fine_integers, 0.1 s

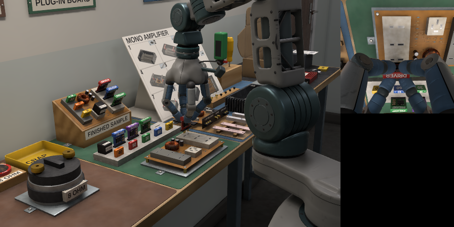R 492 -221 90, 3 2 -100, 78 63 3, 15, tips 0 -17 154, 17 0 155, 0 17 155, -17 0 155. Base. Camera 12 727 450, 46 -83 -32, -88 -48 -2
49203,-22077,8954,13416,28176,434,1470,0,-1673,15410,1656,0,15480,0,1697,15492,-1676,0,15459,0,0,0

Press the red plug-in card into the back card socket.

49116,-21982,8922,13433,28239,438,0,0,808,13730,-2334,0,12112,0,-2307,12122,2289,0,12192,4,0,0
